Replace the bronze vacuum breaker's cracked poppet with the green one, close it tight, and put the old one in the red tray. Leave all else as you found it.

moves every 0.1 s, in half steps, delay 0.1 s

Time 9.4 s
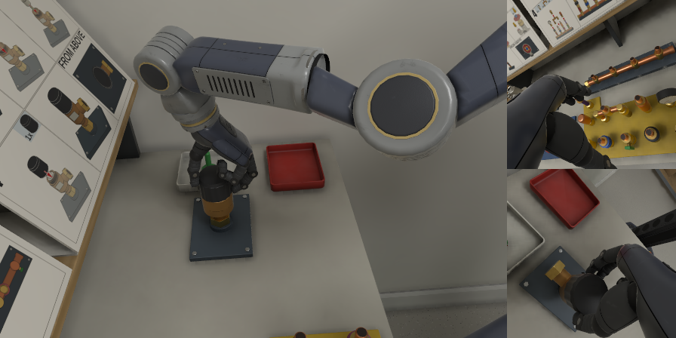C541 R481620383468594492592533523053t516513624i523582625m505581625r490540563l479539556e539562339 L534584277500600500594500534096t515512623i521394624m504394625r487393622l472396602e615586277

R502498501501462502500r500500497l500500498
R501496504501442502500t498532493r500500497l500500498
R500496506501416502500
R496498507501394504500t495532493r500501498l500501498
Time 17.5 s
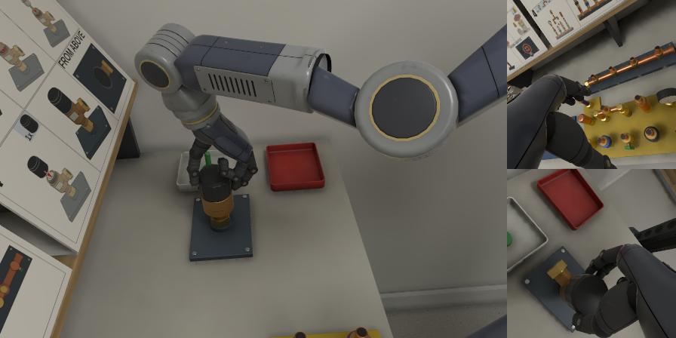C541 R481620383469594487587534537053t516513624i524581625m506581625r490540564l479540557e540564338 L535584277500600500594500534096t515512623i521394624m504394625r487393622l472396602e615586277

R499498504501402502500l500500498
R497498503500394500500r500500497l500500498
R496498501498392501500t502531493m500483496r500500497l500501498
R496496499498392501500
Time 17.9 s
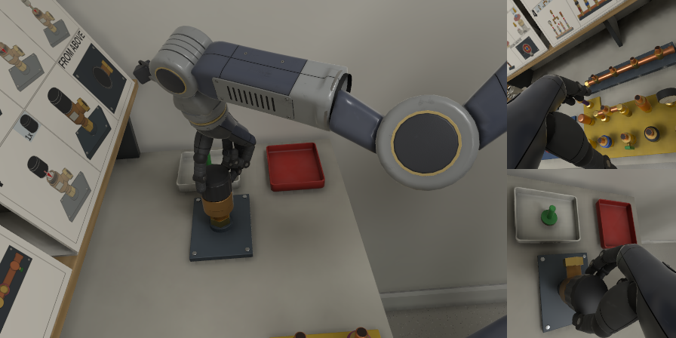C541 R481620383484594471547533582053t515513625i524581625m506581625r490540561l479540555e545570337 L535584277500600500594500534096t515512623i521394624m504394625r487393622l472396602e615586277

R495498497499392502500t501529494i498483498m500485497r500501497l500501498
R495498497499394502500t501528494l500501498
R496498495498394501500t501527495i499484498
R496498495498392499500t502526495m500486497r499501499l500501499
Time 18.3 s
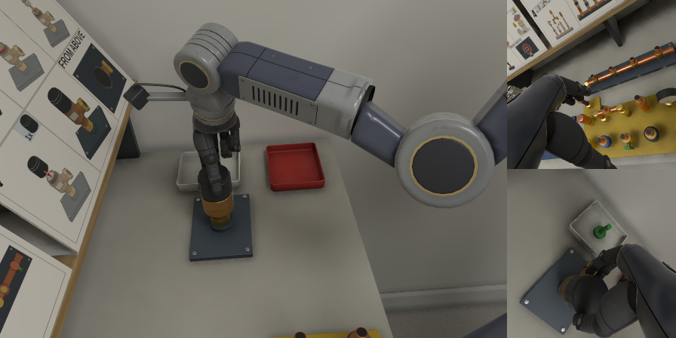C541 R481620384510594468473534590053t515513625i524581626m506581625r490541557l478541552e551576338 L535584277500600500594500534096t515512623i521394624m504394625r487393622l472396602e615586277

R498498492498392499500t502525495i499485498
R500498492498392501500r500501499e497498519
R500498492498392501500r500502499
R502498491499392498500i498486498m500487497
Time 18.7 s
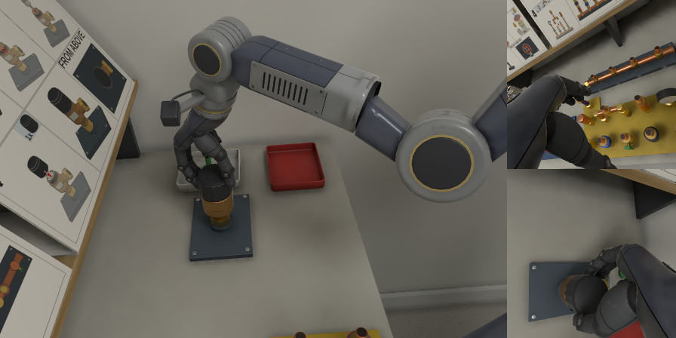C541 R480619383530594486416534542053t514512625i524580626m506581625r490542556l478542551e552578343 L535584277500600500594500534096t515512623i521394624m504394625r487393622l472396602e615586277

R504496491499394498500
R504496491499394498500
R506498492499392498500
R509496493499392498500
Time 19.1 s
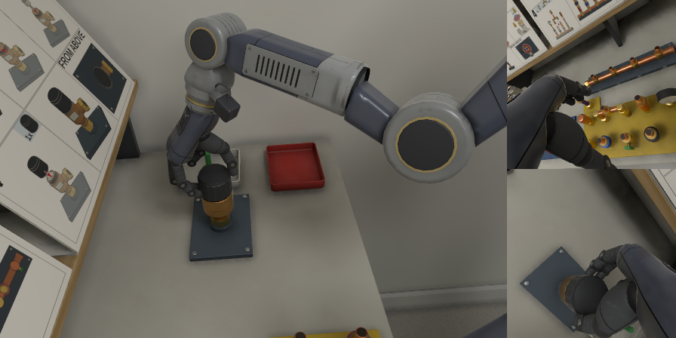C541 R480619383532594513412534467053t514512624i524580625m506580625r490543556l478542551e550576349 L534584277500600500594500534096t515512623i521394624m504394625r487393622l472396602e615586277

R509496493499392498500t503528495i499486498
R509496495499392498500
R509496495502394499500
R510496497502394499500
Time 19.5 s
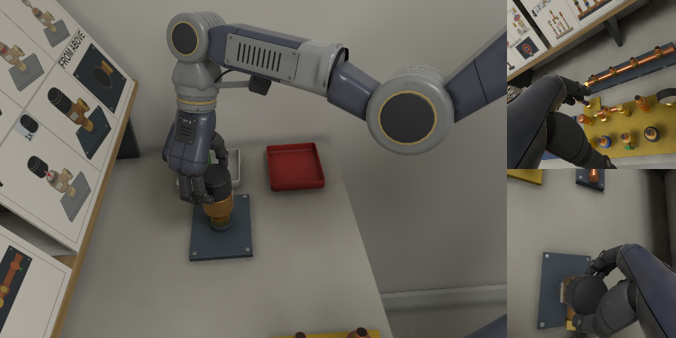C541 R480619382509594532474534410053t515512625i524580625m506580625r490543556l478542551e546569357 L534584277500600500594500534096t515512623i521394624m504394625r487393622l472396602e615586277

R510496499502392499500
R511496501502392499500
R509496502500402500500t500528495
R506496500500440500500
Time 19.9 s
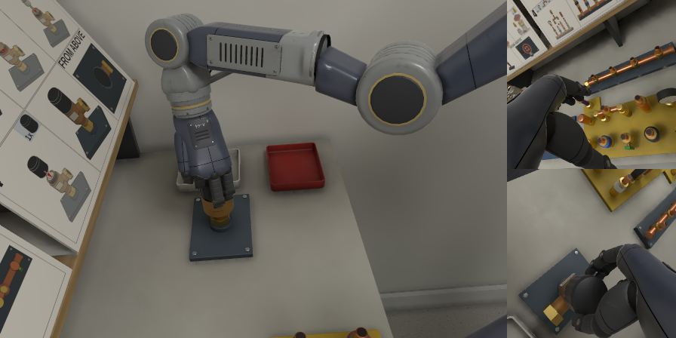C541 R481619382485594531540534415053t516512625i524580625m506580625r490543556l478542551e544566360 L535584277500600500594500534096t515512623i521394624m504394625r487393622l472396602e615586277

R504496499502478499500
hold
hold
hold
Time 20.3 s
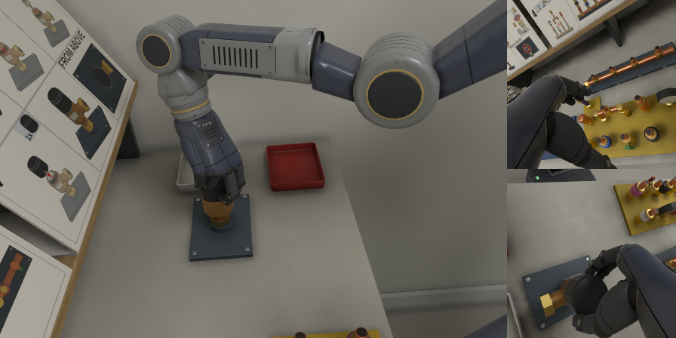C541 R481619383479594525562533429053t515512625i524580625m506580625r490543556l478542551e543565361 L535584277500600500594500534096t515512623i521394624m504394625r487393622l472396602e615586277

hold
hold
R501494498
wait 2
R502496499501502504500t500514498i499493499m500494499
R502496499501504504500t500499500i500499500m500499500
R501494498502508501500t500498500i500501500m500501500
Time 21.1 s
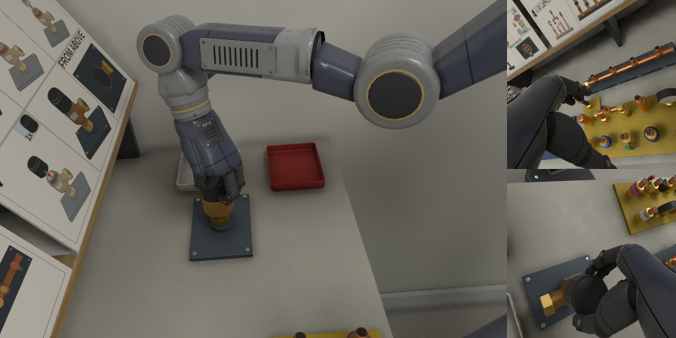C541 R481619383478594526560534428055t515511624i524581625m506581625r490543556l478542551e543565361 L535584277500600500594500534096t515512623i521394624m504394625r487393622l472396602e615586277

R501496498502516499500t500497500i500502500m500502500e495496491
R499496498501536502500t500497500i500503500m500503500
R499498496501558502500t500493500i499507500m500507500r500499502l500499501
R499500496500580500500t500495500i499507500r500498505l501498505
